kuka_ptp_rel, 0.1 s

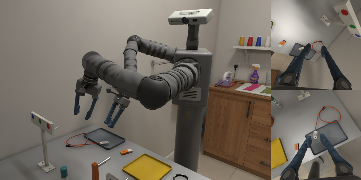R joints 110 -12 -120 105 -132 53 77, 421 221 117, 38 37 -85, 70 -72 0, 33. L joints 88 80 -79 119 -123 97 99, 485 388 233, 31 -9 -95, 95 -1 31, 40. Camera 49 1190 593, 22 -94 -27, -97 -24 1

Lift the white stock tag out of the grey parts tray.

R: PTP_REL {A1 -1.82, A2 -0.26, A3 0.27, A4 -1.65, A5 -0.22, A6 0.98, A7 -1.74}
L: PTP_REL {A1 0.03, A2 0.04, A3 0.02, A4 0.00, A5 0.03, A6 0.02, A7 -0.06}
